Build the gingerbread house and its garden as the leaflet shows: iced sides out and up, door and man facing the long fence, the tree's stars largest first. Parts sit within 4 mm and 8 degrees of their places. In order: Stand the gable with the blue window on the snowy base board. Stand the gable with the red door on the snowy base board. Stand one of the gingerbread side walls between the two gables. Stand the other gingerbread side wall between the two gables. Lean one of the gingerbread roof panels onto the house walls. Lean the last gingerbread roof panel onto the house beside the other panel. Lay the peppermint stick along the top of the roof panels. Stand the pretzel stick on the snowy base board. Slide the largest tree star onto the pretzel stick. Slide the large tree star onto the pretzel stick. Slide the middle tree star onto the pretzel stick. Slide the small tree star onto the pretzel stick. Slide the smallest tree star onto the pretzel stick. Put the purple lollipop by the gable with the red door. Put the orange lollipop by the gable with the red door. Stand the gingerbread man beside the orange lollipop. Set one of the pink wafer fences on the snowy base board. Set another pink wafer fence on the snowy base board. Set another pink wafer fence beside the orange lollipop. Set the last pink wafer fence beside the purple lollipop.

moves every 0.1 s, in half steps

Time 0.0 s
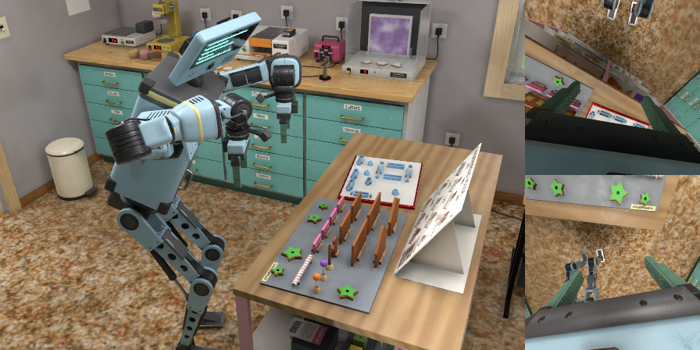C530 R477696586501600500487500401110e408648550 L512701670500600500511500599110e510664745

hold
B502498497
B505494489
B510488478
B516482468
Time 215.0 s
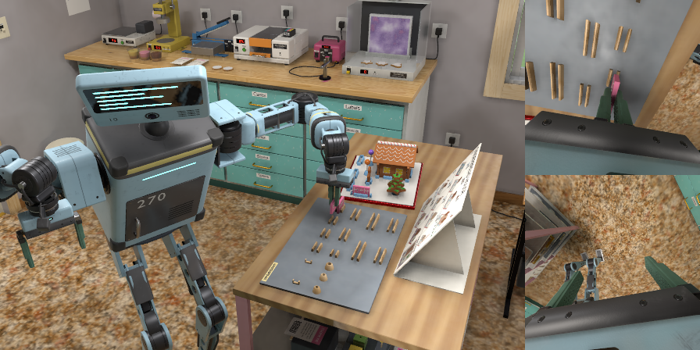C530 R369696497500600499416500445110e297649526 L550738615500600499409500540007e530685689

L530446572e461500548
L537468591500496500500e453498554
L538490599
L540502603502498499500
L542504602502496499500
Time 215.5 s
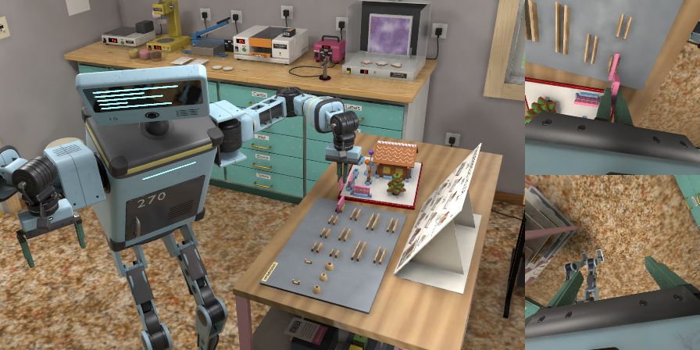C530 R369696497500600499417500445110e297649526 L560733641500600499407500538007e517684703

L542504602e459504532
L540504603502496499500
L540504603
L540506603502496499500
L538510599e481502512
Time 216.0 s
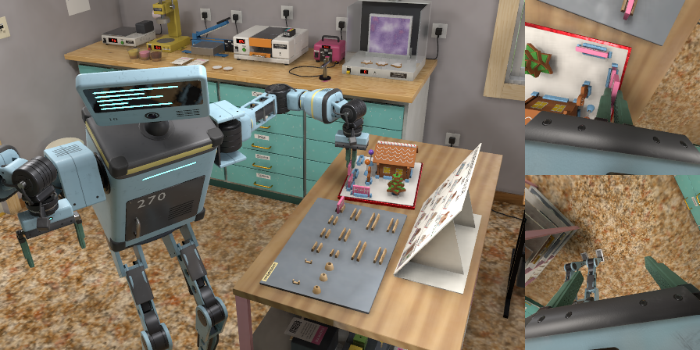C530 R369696497500600499417500445110e297649526 L571735669500600500406500534007e507683710

L537514595502498499500e490504506
L533522580502498499500e491504506
L525530561500498500500e498504501
L514534535500498500500e500506500
L504532516
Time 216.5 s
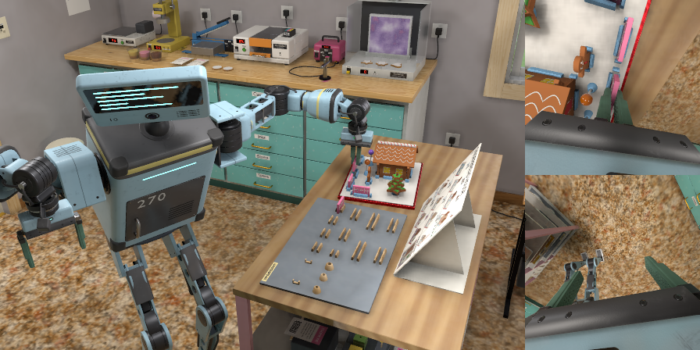C530 R369696497500600499417500445110e297649526 L578742686500600499405500533007e506685712

L502518506
L501508502
hold
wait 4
L499502498
L499506498
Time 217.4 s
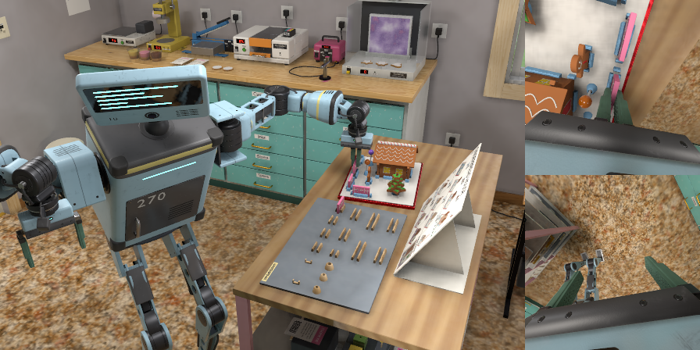C530 R369696497500600499417500445110e297649526 L578744686500600500405500533007e506685712

L498510501
L498510501499500498500
L500508500
L500508500
L499510498
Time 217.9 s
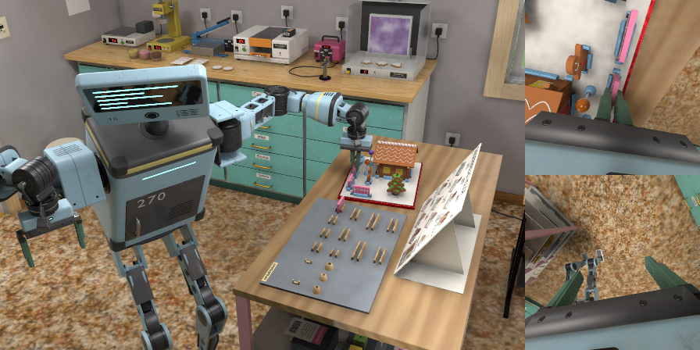C530 R369696497500600499417500445110e297649526 L578747686501600499405501533007e505686712

L499510498
L500510500
L500510500
L500510500
L500510500
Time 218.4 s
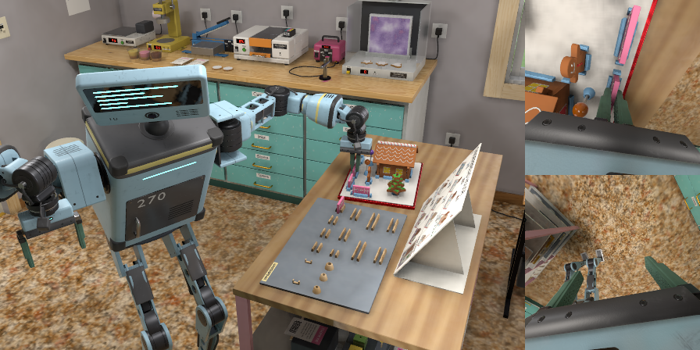C530 R369696497500600499417500445110e297649526 L578750686501600499405501533007e505686712

L499508498
hold
hold
L500500500
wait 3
L500500500500500500514
L500500500500500500513
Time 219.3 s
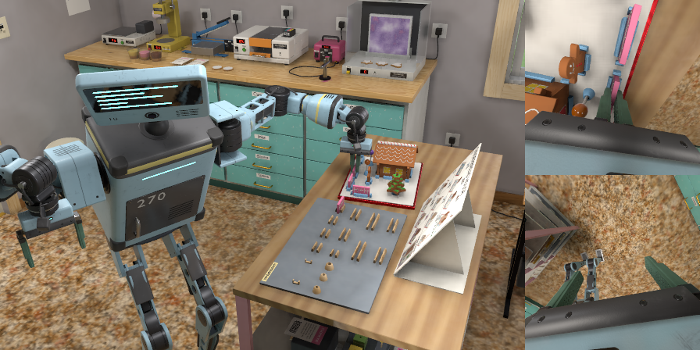C530 R369696497500600499417500445110e297649526 L578750686501600499405501533009e505686712

hold
hold
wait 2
L500494500
L500486500
L500474500
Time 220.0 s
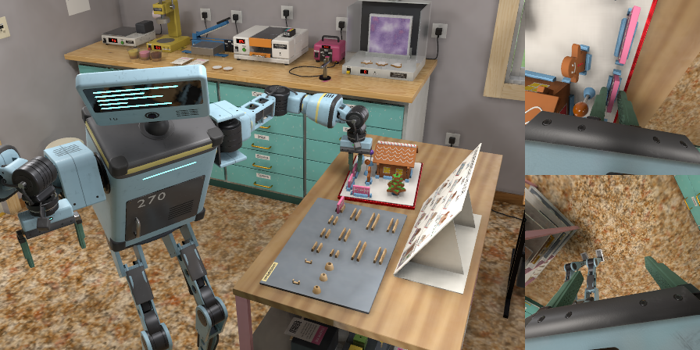C530 R369696497500600499417500445110e297649526 L578748686501600499405501533020e505685712

L498466496500500500512
L494462479
L488462460500502500500
L477472434500504500500e504500498
L468486411500504500500e512504493
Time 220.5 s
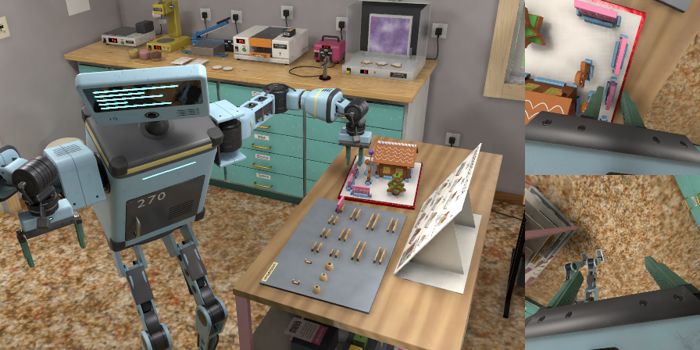C530 R369696497500600499417500445110e297648526 L575739677501600499406501534032e505684712

L464496402501504502500e519502488
L464498402501504502500e526500483
L464498402500506500500e527498482
L464500402e532500478
L465500404498504501500e538504471
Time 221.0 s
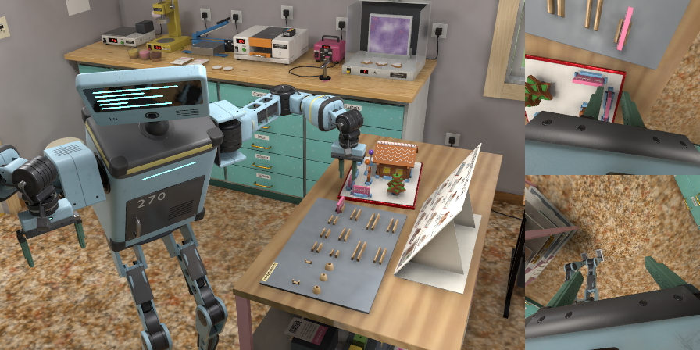C530 R369696497500600499416500445110e297649526 L565738650501600500407501538032e512684707

L467502410499504503500e541506468
L472504421498504501500
L478508436500504500500
L483516459
L491518478
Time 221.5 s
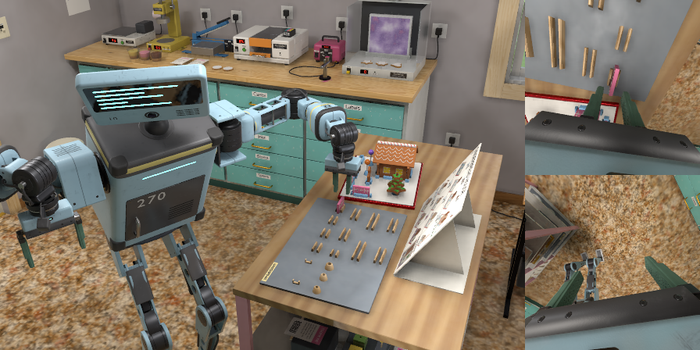C530 R369696497500600499417500445110e297648526 L558740631500600501409500541032e522684699

L496514491
hold
L500502500
hold
hold
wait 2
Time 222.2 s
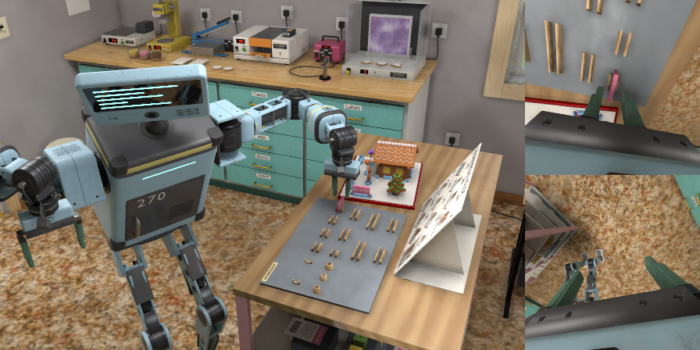C530 R369696497500600499417500445110e297648526 L557742630500600500409500541032e522684698

L501506502498500501500
L501514502
L498526501498500501500
L498534501498500501500
L500534500
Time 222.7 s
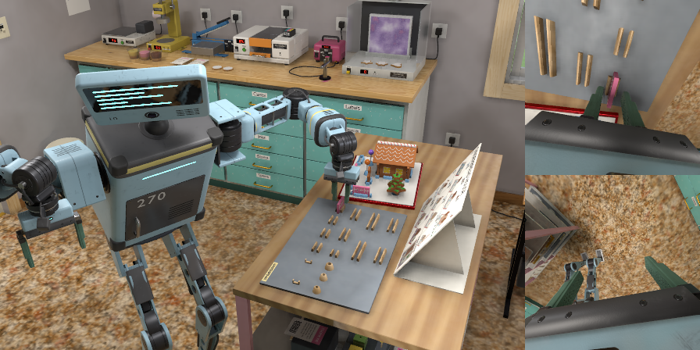C530 R369696497500600499417500445110e297648526 L557748630499600499409500541032e522684699

L500526500
L500516500
L500508500
hold
hold
L500500500500500500468
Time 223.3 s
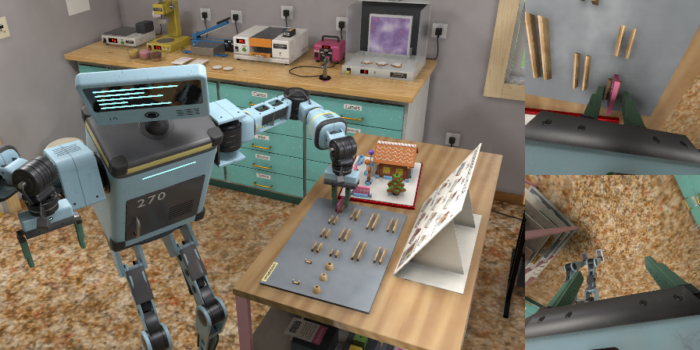C530 R369696497500600499417500445110e297648526 L557751630499600499409500541032e523684698

hold
hold
hold
hold
hold
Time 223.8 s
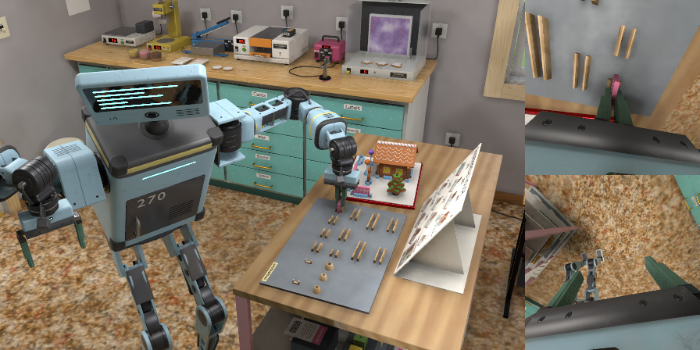C530 R369696497500600499417500445110e297648526 L557751630499600499409500541007e523684698

hold
hold
L500484500
L500466500
L502448506e491506510
L507438517
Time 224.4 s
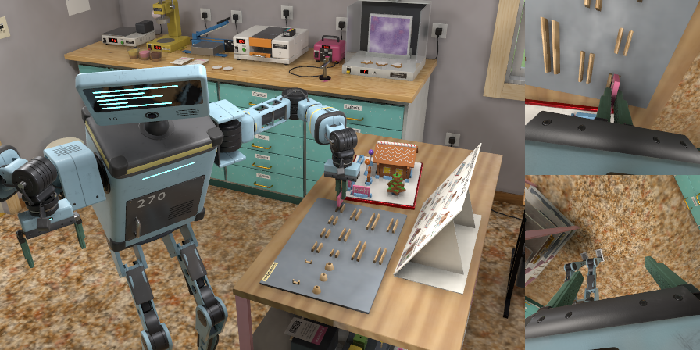C530 R369696497500600499417500445110e297648526 L558743631500600499409500541007e522684699

L517438543
L527446571502498499500
L533466590502496499500
L534486599e459500532
L537498601501496502500e462506529
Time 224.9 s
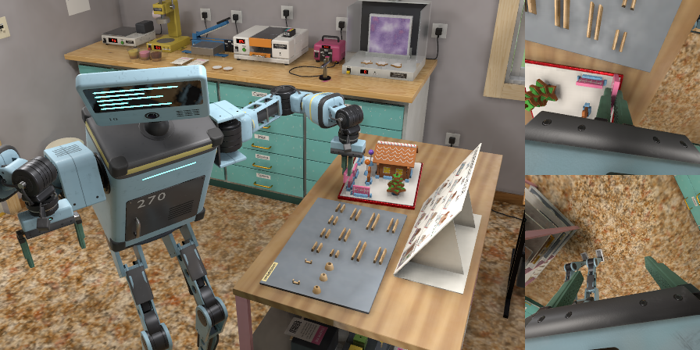C530 R369696497500600499417500445110e297649526 L565733653499600499408500539007e512684707

L537504601e470502521
L537504601502498499500e474500517
L537504601501496497500e479498513
L537504601502496499500e486500508
L535506602502498499500e491500506
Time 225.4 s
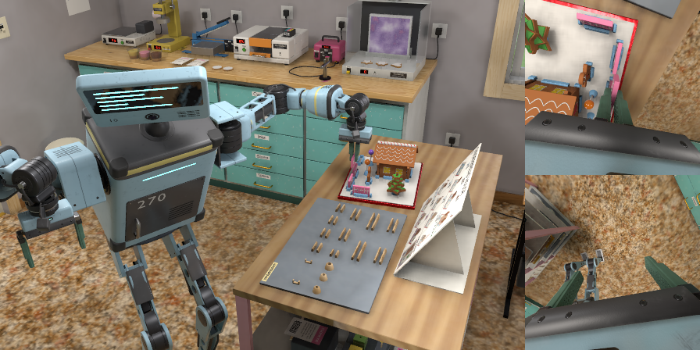C530 R369696497500600499416500445110e297649526 L576734681499600499407499536007e506684711

L536504600502498499500e494500502
L536506600502496499500e507498497
L536510598502496499500e514502492
L535514591e519502488
L529524577502498499500
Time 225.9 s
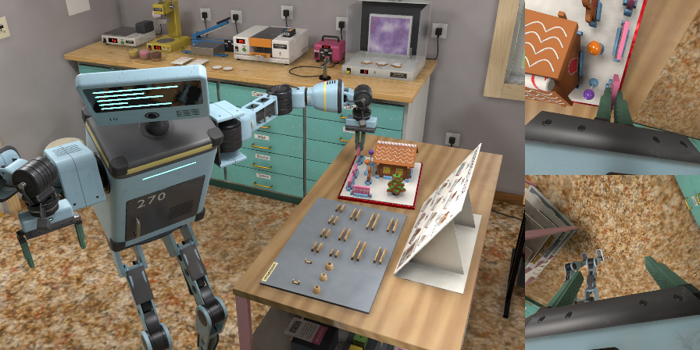C530 R369696497500600499417500445110e297649526 L585737708499600499406500534007e508684710

L523530557
L514532535
L508530514
L502518504
L500508500
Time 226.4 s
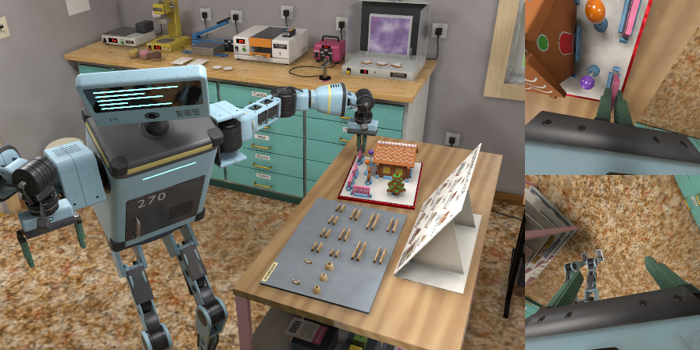C530 R369696497500600499417500445110e297649526 L588744715500600500406500533007e511686708

hold
hold
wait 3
L500502500
L499506498
L499510498
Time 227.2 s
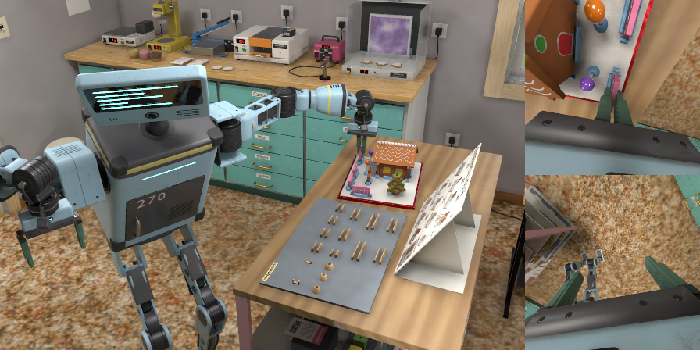C530 R369696497500600499417500445110e297649526 L588745714500600500406500533007e511686708

L500510500
L500510500
L500510500
L500512500
L500512500
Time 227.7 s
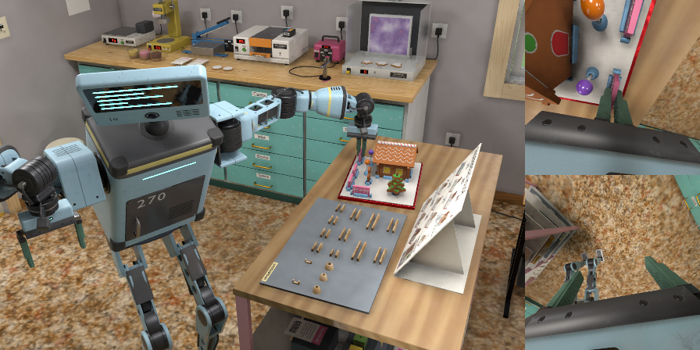C530 R369696497500600499417500445110e297649526 L588748714500600500406500533007e512686708

L500510500
L500510500
L499508498
hold
hold
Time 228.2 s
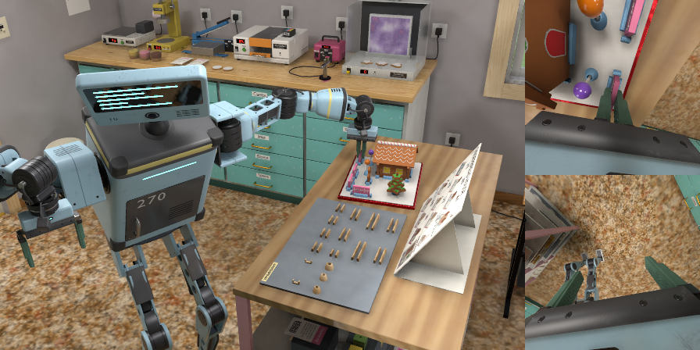C530 R369696497500600499417500445110e297649526 L588750714500600500406500533007e512687707

L500500500499500498514
L500500500499500498513
L500500500
hold
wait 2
L500490500e498502501
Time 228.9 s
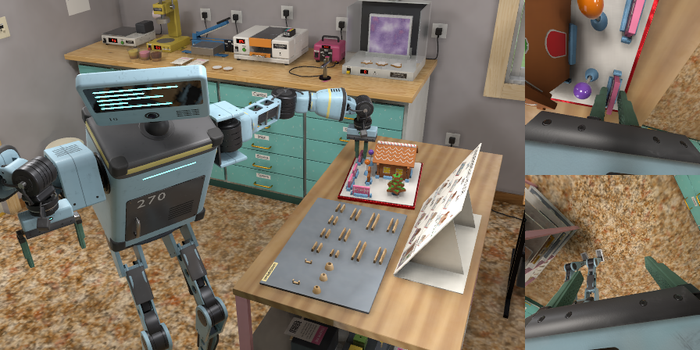C530 R369696497500600499417500445110e297649526 L588750714501600500406501533020e511687708

L502478499e500500500
L502464499e498494501
L500452500500500500540e496488502
L494436502500500500540e495484504
L489420505500500500540e490480506
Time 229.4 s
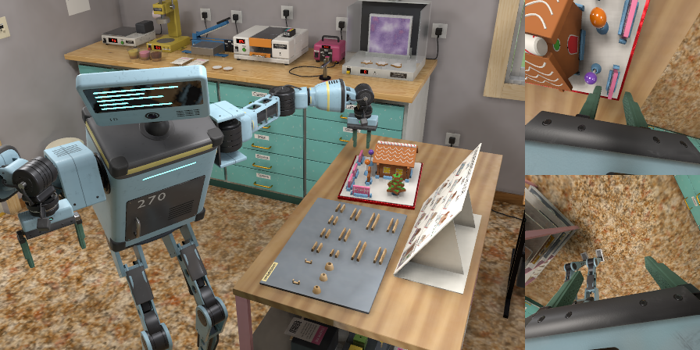C530 R369696497500600499417500445110e297649526 L587736714501600499406501533047e511685708

L475412512500500500531e479476513
L459414521e467476520
L442424528e450466527
L431436532e439456529
L433448532e441452524
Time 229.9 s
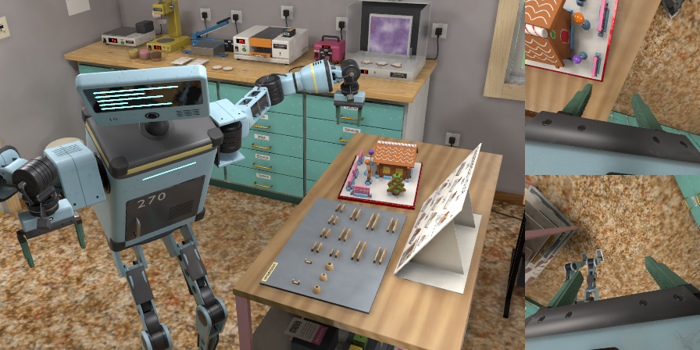C530 R369696497500600499417500445110e297649526 L573715722501600500406501533070e499676714

L442456528e447460517
L454466521
L467474515
L480486510
L490494506
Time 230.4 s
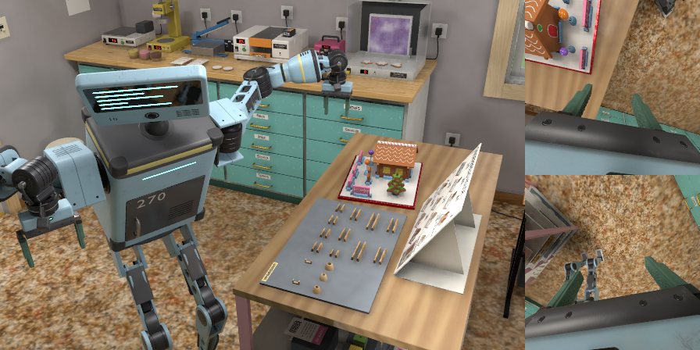C530 R369696497500600499416500445110e297649526 L564708726501600500406501533070e489670718

hold
hold
hold
hold
hold
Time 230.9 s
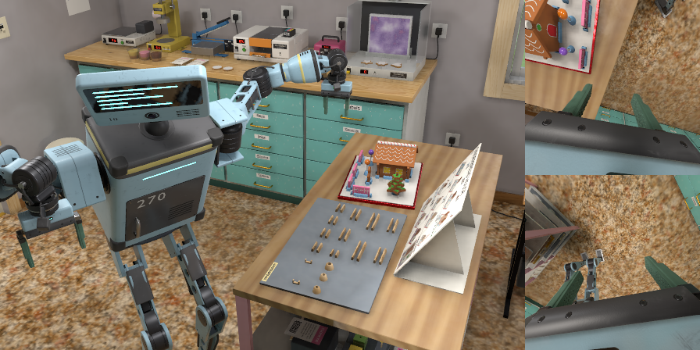C530 R369696497500600499417500445110e297649526 L563708726501600499406501533070e488670718

hold
hold
hold
hold
hold
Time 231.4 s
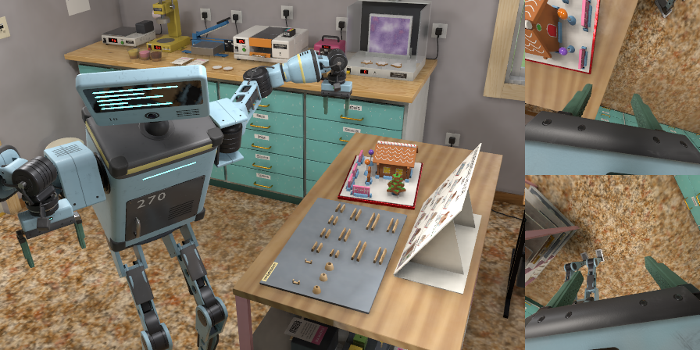C530 R369696497500600499417500445110e297649526 L563708726501600499406501533070e488670718

done
